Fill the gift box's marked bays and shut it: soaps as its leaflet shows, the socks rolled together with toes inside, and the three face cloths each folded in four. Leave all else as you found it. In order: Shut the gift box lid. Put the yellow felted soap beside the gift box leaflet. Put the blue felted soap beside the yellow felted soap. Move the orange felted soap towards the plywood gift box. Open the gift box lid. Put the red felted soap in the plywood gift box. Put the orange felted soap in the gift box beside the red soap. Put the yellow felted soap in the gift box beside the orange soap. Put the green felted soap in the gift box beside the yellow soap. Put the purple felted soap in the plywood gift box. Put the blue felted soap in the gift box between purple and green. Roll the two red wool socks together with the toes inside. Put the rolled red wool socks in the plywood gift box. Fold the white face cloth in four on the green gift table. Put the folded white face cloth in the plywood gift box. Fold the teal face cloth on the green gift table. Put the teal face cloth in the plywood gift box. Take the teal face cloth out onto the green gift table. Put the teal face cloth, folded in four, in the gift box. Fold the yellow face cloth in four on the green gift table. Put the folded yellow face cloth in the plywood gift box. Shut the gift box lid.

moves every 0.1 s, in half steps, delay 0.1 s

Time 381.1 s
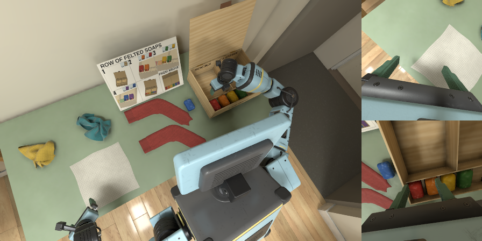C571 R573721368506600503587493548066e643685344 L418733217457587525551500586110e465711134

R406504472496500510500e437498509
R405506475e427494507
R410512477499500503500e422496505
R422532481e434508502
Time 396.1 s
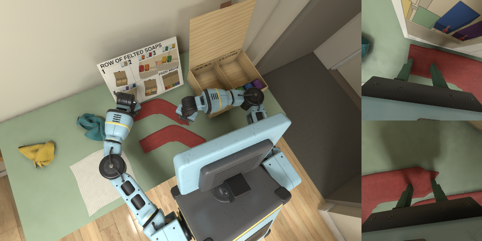C571 R534757338500600500590500457046e611698347 L459759341500600500587500549046e455696264

L500502500500500500496
R502502499499500498497
R502502499 L498500501500500500497
R502502499500500500497
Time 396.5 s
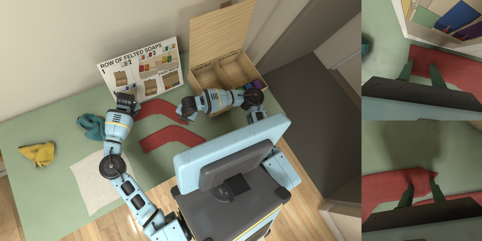C571 R534757338500600500590500457041e611698347 L459759341500600500587500549039e454697264

L501500502500500500497
R502502499499500498497
L500500500500500500497
R500502500500502500497
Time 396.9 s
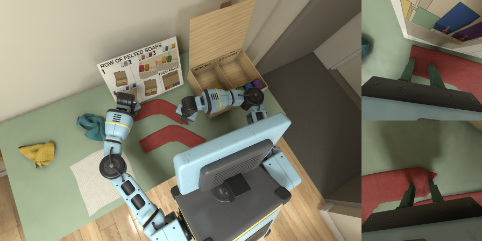C571 R534757338500600501590500457035e611698347 L459759341500600500587500549033e455697264

L500500500500500500497
R502502499497500499497
L500500500500500500497
R501502502500500500497
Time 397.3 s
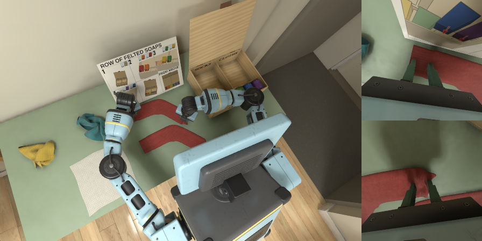C571 R534757338500600500590500456029e611698347 L459759341500600500587500549027e455697264

L500500500500500500497
R502502499500500500497
L500500500500500500497
R502502499499500498497
